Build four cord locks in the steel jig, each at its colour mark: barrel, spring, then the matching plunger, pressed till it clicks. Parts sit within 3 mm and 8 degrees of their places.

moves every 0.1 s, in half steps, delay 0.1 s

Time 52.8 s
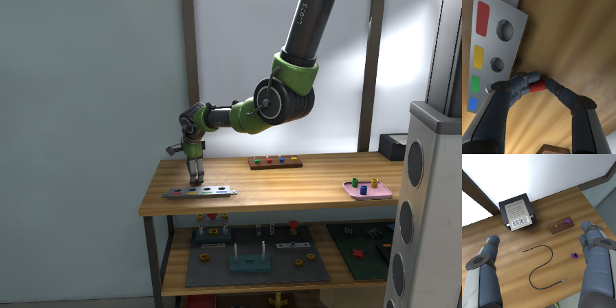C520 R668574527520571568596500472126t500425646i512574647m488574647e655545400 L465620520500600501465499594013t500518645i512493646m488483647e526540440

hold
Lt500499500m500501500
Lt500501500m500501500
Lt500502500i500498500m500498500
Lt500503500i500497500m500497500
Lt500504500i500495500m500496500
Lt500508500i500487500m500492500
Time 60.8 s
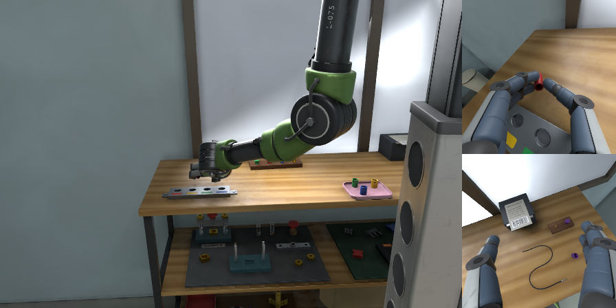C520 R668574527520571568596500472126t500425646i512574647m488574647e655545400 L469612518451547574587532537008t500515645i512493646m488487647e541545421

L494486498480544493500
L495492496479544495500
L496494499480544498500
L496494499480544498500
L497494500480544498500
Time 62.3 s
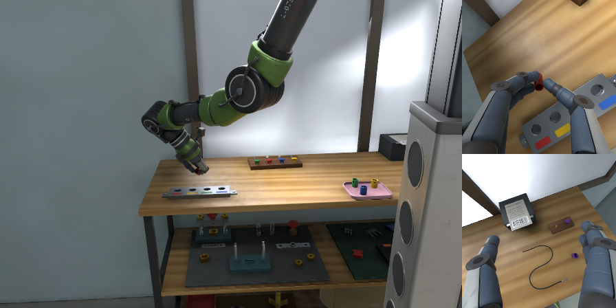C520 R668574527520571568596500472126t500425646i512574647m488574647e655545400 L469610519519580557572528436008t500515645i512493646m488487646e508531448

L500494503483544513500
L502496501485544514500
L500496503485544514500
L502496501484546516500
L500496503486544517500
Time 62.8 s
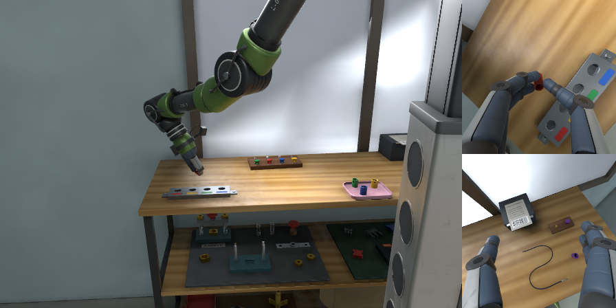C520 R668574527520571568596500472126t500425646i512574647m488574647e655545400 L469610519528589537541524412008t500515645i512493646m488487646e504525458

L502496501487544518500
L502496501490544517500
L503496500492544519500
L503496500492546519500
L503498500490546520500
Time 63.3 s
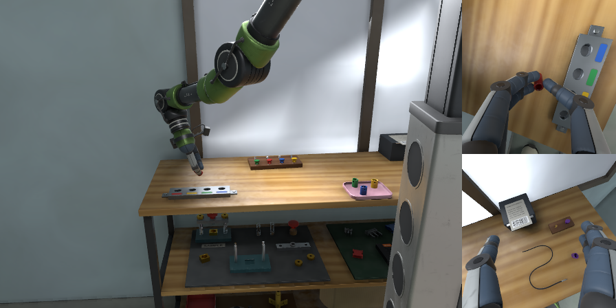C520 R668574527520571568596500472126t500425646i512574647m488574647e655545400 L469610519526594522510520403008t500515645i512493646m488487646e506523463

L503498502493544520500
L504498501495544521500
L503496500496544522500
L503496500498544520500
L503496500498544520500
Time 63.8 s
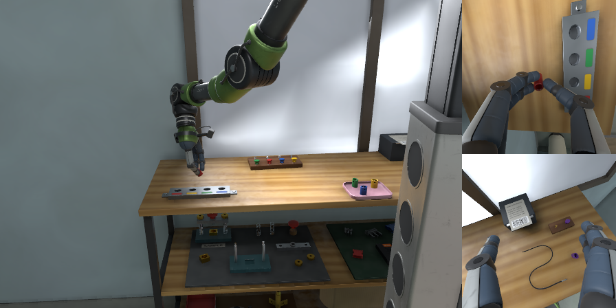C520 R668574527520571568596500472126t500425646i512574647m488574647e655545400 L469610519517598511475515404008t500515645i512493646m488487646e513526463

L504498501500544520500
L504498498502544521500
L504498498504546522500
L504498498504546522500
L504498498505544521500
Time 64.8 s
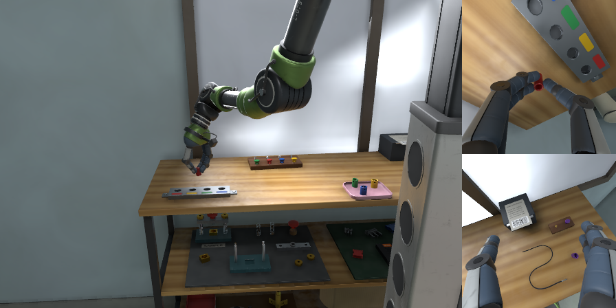C520 R668574527520571568596500472126t500425646i512574647m488574647e655545400 L469610520494599512419502441008t500515645i512493646m488487646e529538448

L502498497513546517500
L502498497513546517500
L502498497514544515500
L502500497516544516500
L501500496517544514500
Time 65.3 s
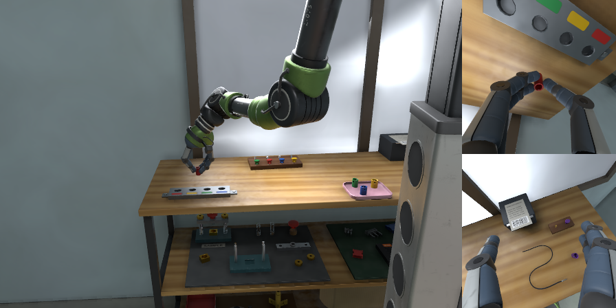C520 R668574527520571568596500472126t500425646i512574647m488574647e655545400 L469610520488596526404495474008t500515645i512493646m488487646e535542436

L501500496518544513500
L500500497516542512500
L500504497516538509500
L500514497513528507500
L501520498509518504500
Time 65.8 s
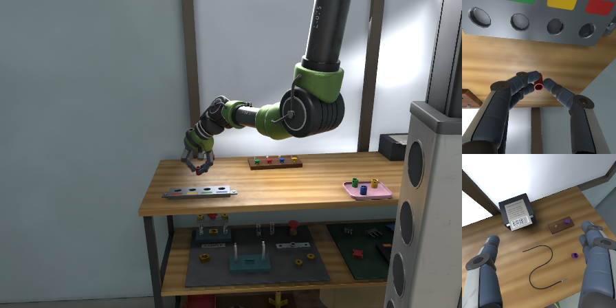C520 R668574527520571568596500472126t500425646i512574647m488574647e655545400 L469610520490592539401489500008t500515645i512493646m488487646e539544427

L502518497
hold
hold
hold
hold
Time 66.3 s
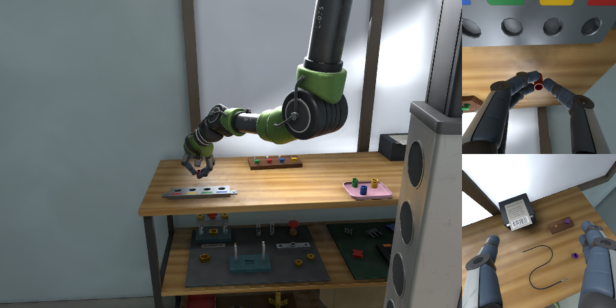C520 R668574527520571568596500472126t500425646i512574647m488574647e655545400 L469613520491590542401488505008t500515645i512493646m488487646e539544427

hold
L498498499
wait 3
L500500497500502500500
L498502499497508500500
L498508499496514502500
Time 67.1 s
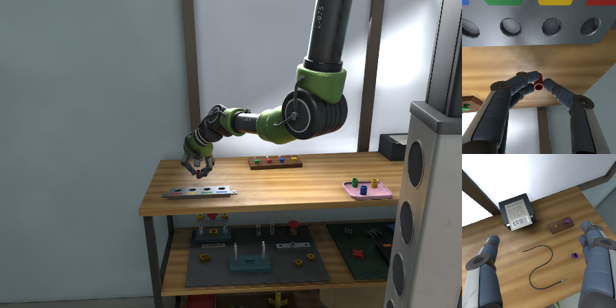C520 R668574527520571568596500472126t500425646i512574647m488574647e655545400 L469614520492591542401488507008t500515645i512493646m488487646e539544427

L498510499496514502500
L500514497
L501512498
L501512498
L501512498
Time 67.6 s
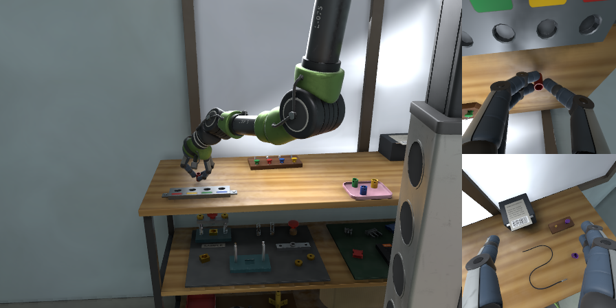C520 R668574527520571568596500472126t500425646i512574647m488574647e655545400 L468616520493591540402487513008t500515645i512493646m488487646e538544428

L501510498
hold
hold
hold
Lm500501500
Lt500499500
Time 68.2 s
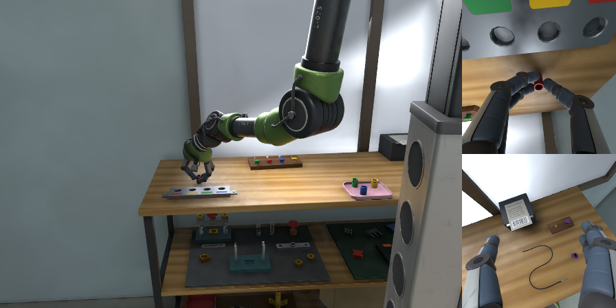C520 R668574527520571568596500472126t500425646i512574647m488574647e655545400 L468618520493591540402487513008t500515645i512493646m488487646e538544428

Lt500501500i500499500m500499500
Lt500502500i500498500m500498500
Lt500504500i500496500m500497500
Lt500505500i500495500m500495500
Lt500505500i500489500m500495500
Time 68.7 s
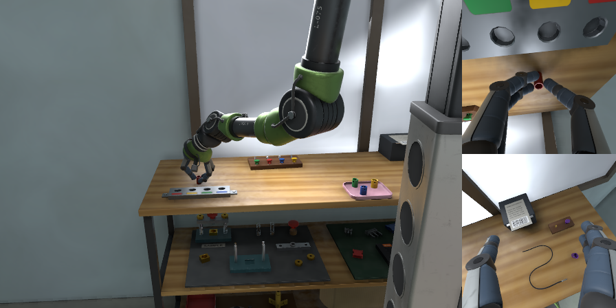C520 R668574527520571568596500472126t500425646i512574647m488574647e655545400 L468618520493591540402487513013t500518645i512490646m488484647e538544428

Li500490500m500496500
hold
hold
hold
hold
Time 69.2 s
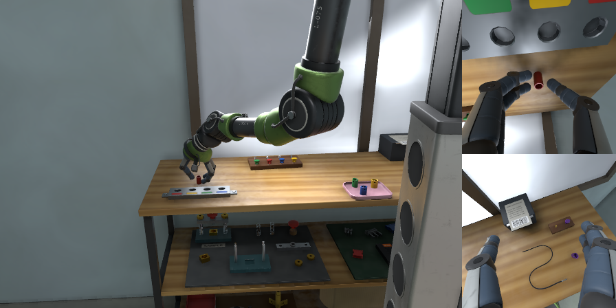C520 R668574527520571568596500472126t500425646i512574647m488574647e655545400 L468618520493591540402487513025t500522645i512480646m488480647e538544428

L501482498
L501466498498500499500
L500458500491500496500
L499462502483500493500
L496472505473500490500
L495484506466500485500
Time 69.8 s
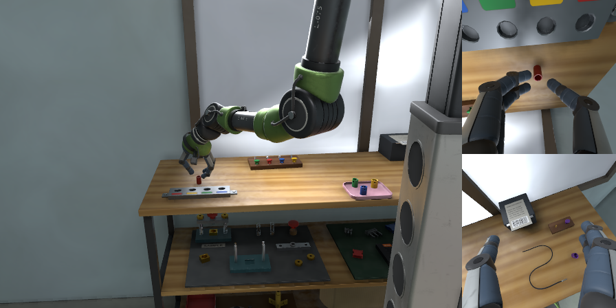C520 R668574527520571568596500472126t500425646i512574647m488574647e655545400 L468611520496594533401491514025t500522645i512480646m488480647e536543430

L497492508460500484500
L498498506461500482500
L498498506463500483500
L499500504469500485500
L499502502475500490500
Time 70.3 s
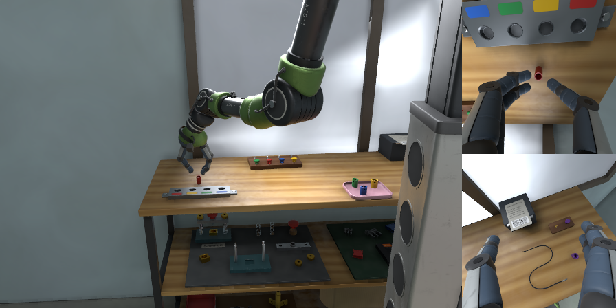C520 R668574527520571568596500472126t500425646i512574647m488574647e655545400 L468611522508600506401507514025t500522645i512480646m488480647e528539444

L500508500483500493500
hold
hold
hold
hold
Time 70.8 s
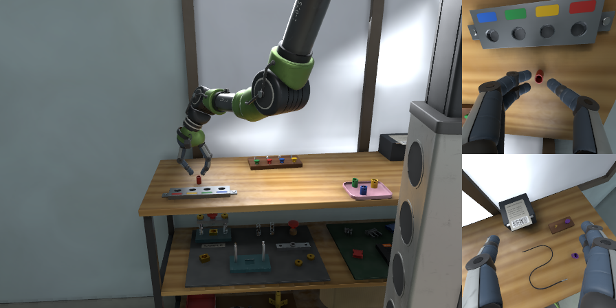C520 R668574527520571568596500472126t500425646i512574647m488574647e655545400 L468612522511599499402511513025t500522645i512480646m488480647e525537449

hold
L502510501m500501500
L502522504500502500500t500499499m500502499
L504528505t500498500i500501500m500501500
L503526502t500499500m500501500
L503516500m500501500
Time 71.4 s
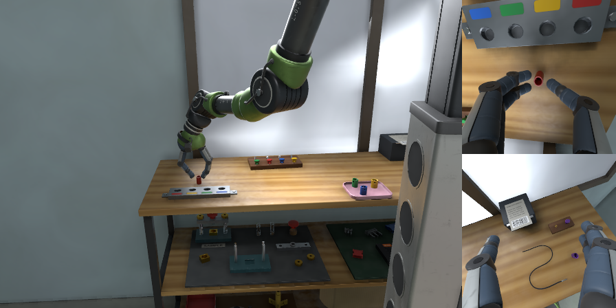C520 R668574527520571568596500472126t500425646i512574647m488574647e655545400 L468617523511599498402511514023t500520645i512480646m488481647e524536451

L501508498t500499500
hold
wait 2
Lt500497500i500503500m500504500
Lt500496500i500504500m500505500
Lm500505500
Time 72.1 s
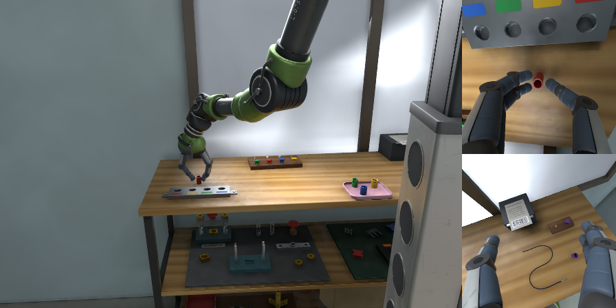C520 R668574527520571568596500472126t500425646i512574647m488574647e655545400 L468618523511599498402511514017t500517645i512483646m488484647e524536451

Lt500496500i500504500m500505500
Lt500496500i500504500m500505500
Lt500496500i500504500m500505500
Lt500498500i500504500m500505500
Li500501499m500501499
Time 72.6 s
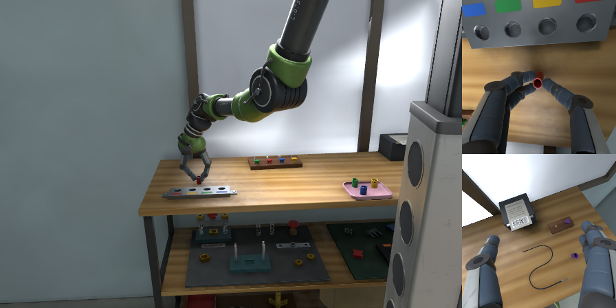C520 R668574527520571568596500472126t500425646i512574647m488574647e655545400 L468618523511599498402511514009t500514645i512486647m488489647e524536451

Lt500498499m500501499
hold
Li500501500
hold
hold
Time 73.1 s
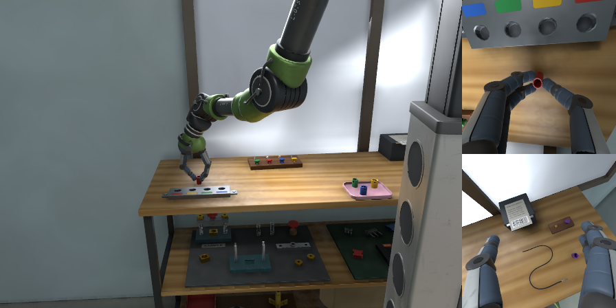C520 R668574527520571568596500472126t500425646i512574647m488574647e655545400 L468618523511599498402511514009t500513645i512486646m488489647e524536451

L501476498
L500454497500498500500
L497432493500490500500
L495426489500480500500
L490438483500468500500
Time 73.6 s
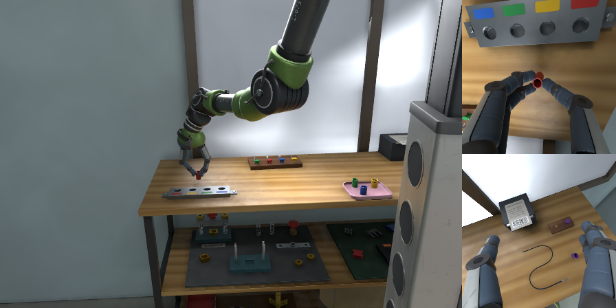C520 R668574527520571568596500472126t500425646i512574647m488574647e655545400 L467609522511599499401511509009t500513645i512486647m488489647e525537449

L488456479500458500500
L486474478500452500500
L485484477500452500500
L485492477498452499500
L485496477498452499500
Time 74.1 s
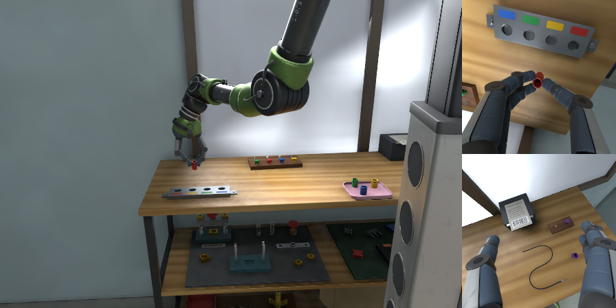C520 R668574527520571568596500472126t500425646i512574647m488574647e655545400 L464603518511599503403511477009t500513645i512486647m488489647e524537449

L486496478498452499500
L488496476500452500500
L486496478500452500500
L486498475500452500500
L485498477500452500500
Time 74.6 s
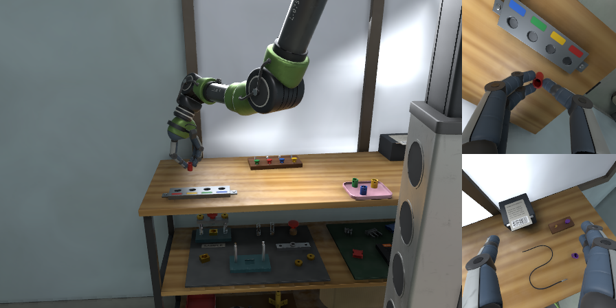C520 R668574527520571568596500472126t500425646i512574647m488574647e655545400 L461603514510599507418512444009t500513645i512486647m488489647e521535450

L486500475498452499500
L486498478498452499500
L486498478500452500500
L486498478500452500500
L488498476500452500500
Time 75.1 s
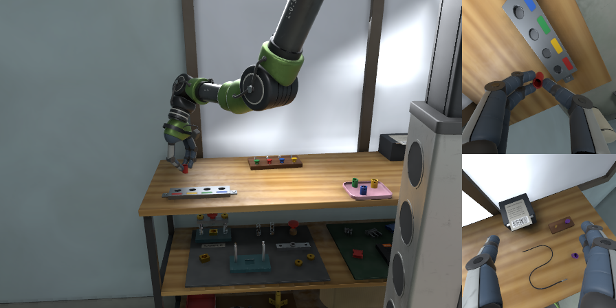C520 R668574527520571568596500472126t500425646i512574647m488574647e655545400 L458603509507599509442512419009t500513645i512486647m488489647e518534451

L486498478500452500500
L486502478500452500500
L486506478500452500500
L486510478500452500500
L488522476498454499500
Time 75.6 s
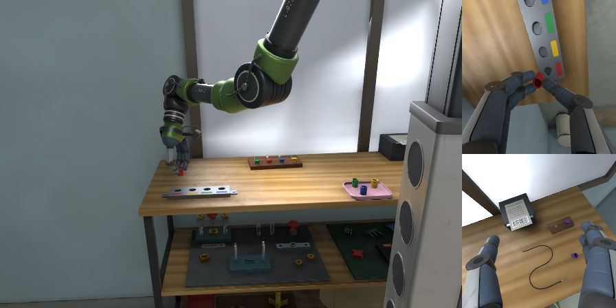C520 R668574527520571568596500472126t500425646i512574647m488574647e655545400 L455604505504599511474512404009t500513645i512486647m488489647e514532452

L488534479500460500500
L493544485500472500500
L497544493
L501530496
L501514498
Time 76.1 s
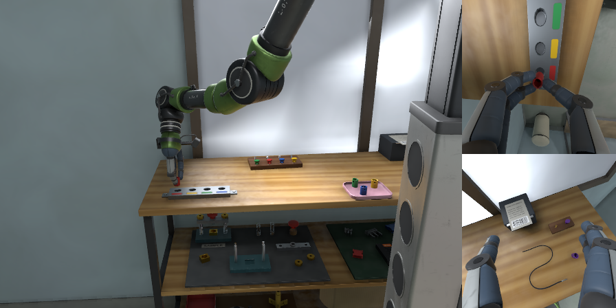C520 R668574527520571568596500472126t500425646i512574647m488574647e655545400 L453613502502599511493512401009t500513645i512486647m488489647e511530454

hold
hold
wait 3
L502500497
L502504497501500498500
L502510497503502500500
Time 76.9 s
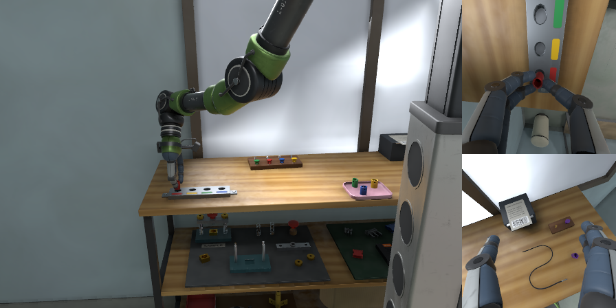C520 R668574527520571568596500472126t500425646i512574647m488574647e655545400 L453614502502599512493512401009t500513645i512486647m488489647e510530454

L501512498
L501512498
L501512498500500500500
L501510498
hold
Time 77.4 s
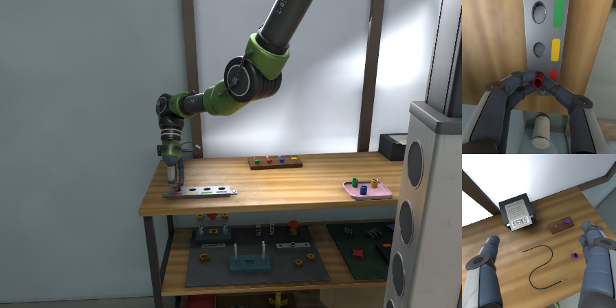C520 R668574527520571568596500472126t500425646i512574647m488574647e655545400 L453617502502599512492512401009t500513645i512486647m488489647e510529454

L501502498
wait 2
Lt500499500
Lt500499500i500501500m500501500
Lt500501500i500499500m500499500
Lt500503500i500497500m500497500
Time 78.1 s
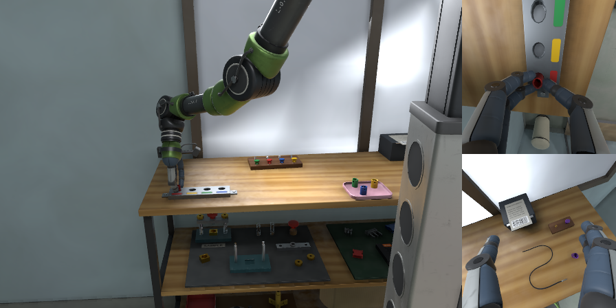C520 R668574527520571568596500472126t500425646i512574647m488574647e655545400 L453617502502599512492512401009t500513645i512486647m488489647e509529455

Lt500504500i500496500m500496500
hold
Lt500504501i500499500
hold
Lt500503501i500501500
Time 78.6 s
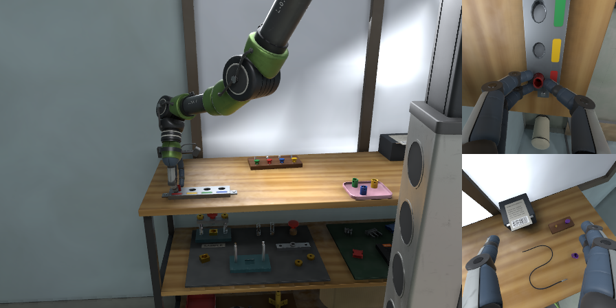C520 R668574527520571568596500472126t500425646i512574647m488574647e655545400 L453617503502599512492512401015t500516645i512483647m488485647e509529455

Lt500504501
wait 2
L502480497t500506501i500498500m500496500
L506458499t500507501
L520430500504508505500t500503501
L540416502509516509500t500499500
L568424505512526514500
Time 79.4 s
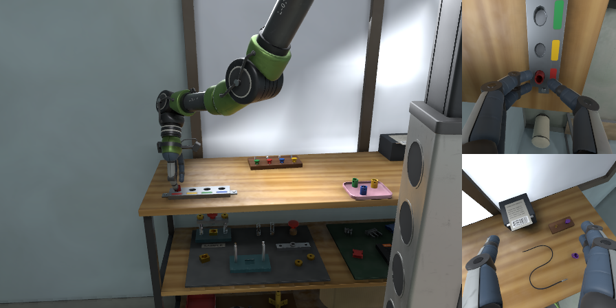C520 R668574527520571568596500472126t500425646i512574647m488574647e655545400 L454610503501599513490513401024t500522646i512481647m488481647e515534450

L589442510516532516500
L603466510518536520500
L608480511519538518500
L613490510519540518500
L618496511517540517500
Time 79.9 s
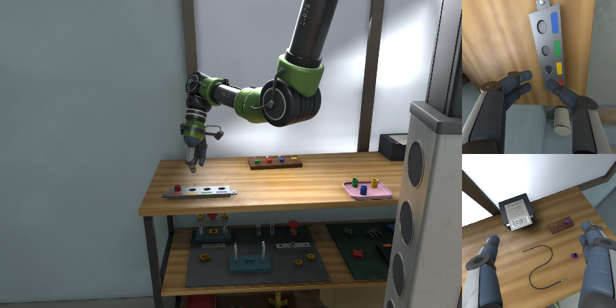C520 R668574527520571568596500472126t500425646i512574647m488574647e655545400 L476600506493596527462522410023t500520646i512481647m488481647e534542434

L625498511517542514500
L631500510516542512500
L635498508513542509500
L634500505511542508500
L634500503509540504500
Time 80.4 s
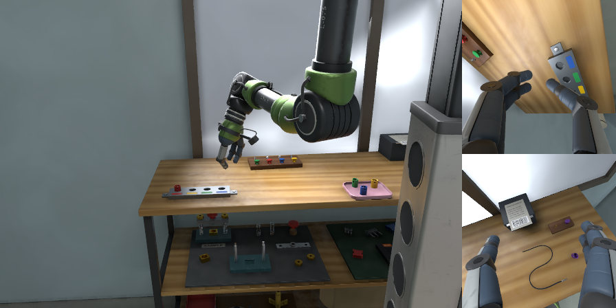C520 R668574527520571568596500472126t500425646i512574647m488574647e655545400 L503600508493592539435525428023t500520646i512481647m488481647e546545417

L634500498506540502500
L635500494501538498500
L635498491500538497500
L634498485495538496500
L633500483494538495500
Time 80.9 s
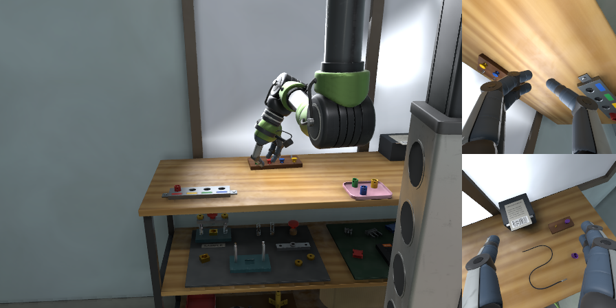C520 R668574527520571568596500472126t500425646i512574647m488574647e655545400 L529600508503591541419526448023t500520646i512481647m488481647e546544407

L634500478491538496500
L632500474487538498500
L633498470484538498500
L629498468480540500500
L629500465477540501500
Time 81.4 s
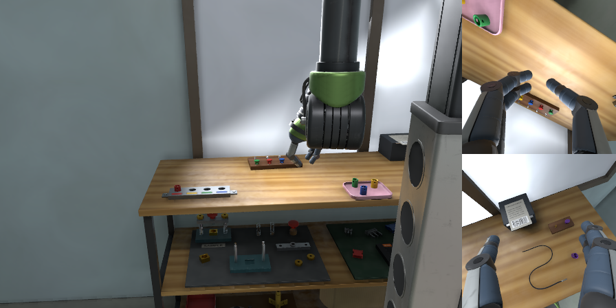C520 R668574527520571568596500472126t500425646i512574647m488574647e655545400 L558600502514594530407523470023t500520646i512481647m488481647e543544408

L626502462475540504500
L622508460474538506500
L616516463474538508500
L602532465476536510500
L585546470479530509500
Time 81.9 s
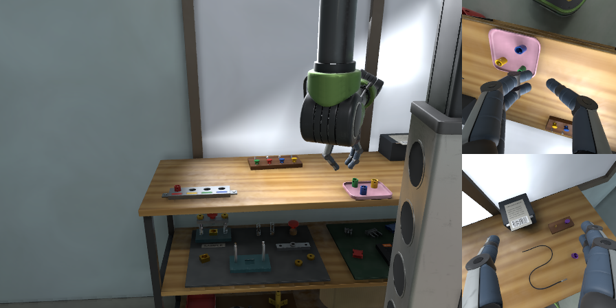C520 R668574527520571568596500472126t500425646i512574647m488574647e655545400 L586603494514599507401514496023t500520646i512481647m488481647e547545419

L558552478485520507500
L531548488
L512532494497504500500
hold
hold
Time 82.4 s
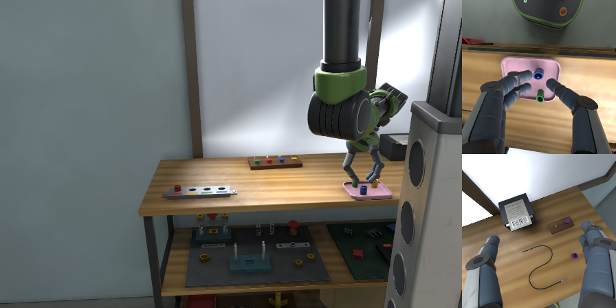C520 R668574527520571568596500472126t500425646i512574647m488574647e655545400 L593611491511599499401511504023t500520646i512481647m488481647e551544423

L498500499
L498500499
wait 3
L498500499
hold
hold
L500510497
L500520497501502498500
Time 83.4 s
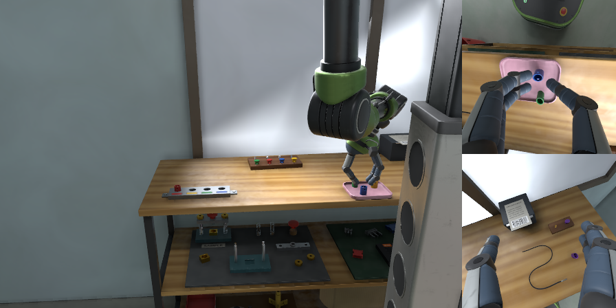C520 R668574527520571568596500472126t500425646i512574647m488574647e655545400 L593612491511599499401511505023t500520646i512481647m488481647e551544423

L500526497
L500526497
L500518497
hold
hold
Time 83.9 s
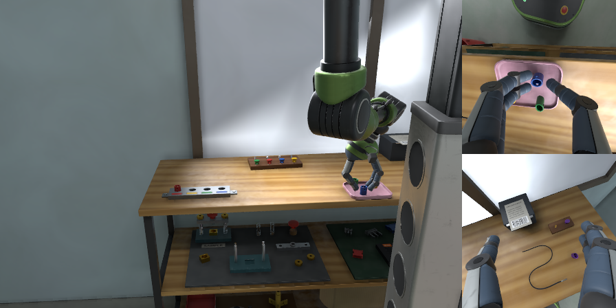C520 R668574527520571568596500472126t500425646i512574647m488574647e655545400 L593617490512599500401512505023t500520646i512481647m488481647e551544423

hold
Lt500495500i500505500m500505500
Lt500494500m500506500
Li500505500m500506500
Lt500494500i500506500m500506500
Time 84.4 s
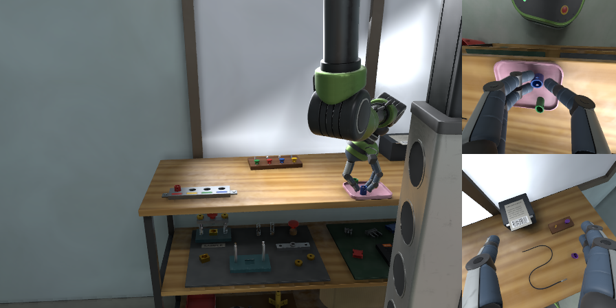C520 R668574527520571568596500472126t500425646i512574647m488574647e655545400 L593617490512599500401512505013t500515646i512485647m488485647e551544423

Lt500494500i500506500m500506500
Lt500498499i500501499m500502499
Lt500497498i500503498m500503498
hold
Lm500502499
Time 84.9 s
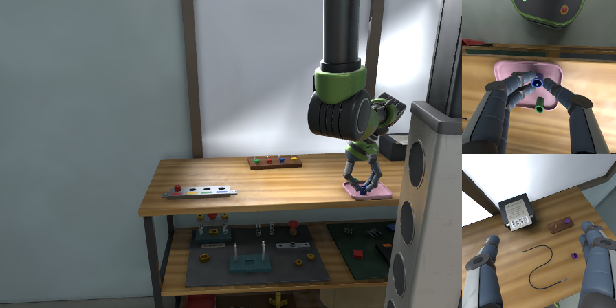C520 R668574527520571568596500472126t500425646i512574647m488574647e655545400 L593617490512599500401512505010t500514646i512487647m488488647e551544423

hold
hold
L498480499
L497458500
L485432507504500498500
L468420514508500496500
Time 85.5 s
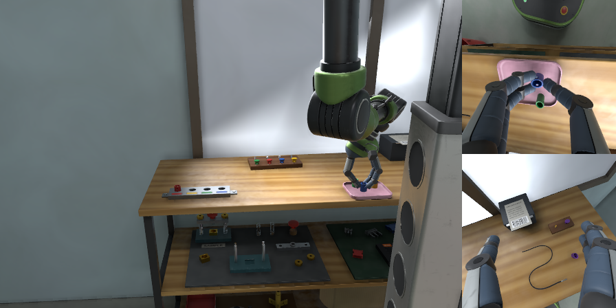C520 R668574527520571568596500472126t500425646i512574647m488574647e655545400 L593611491512599500401512506010t500514646i512487647m488488647e550545423

L439428527515500493500
L412446540520502492500
L389468548526502494500
L381482549527502497500
L377492547525502503500
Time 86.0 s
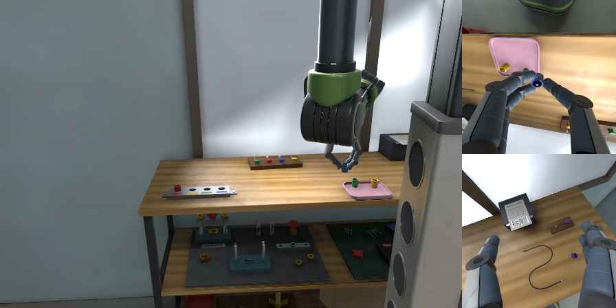C520 R668574527520571568596500472126t500425646i512574647m488574647e655545400 L575601500517598514402516509010t500514646i512487647m488488647e544545413

L376496542523502506500
L374498538519502508500
L372500531515502511500
L371500525509500514500
L370500520506500516500
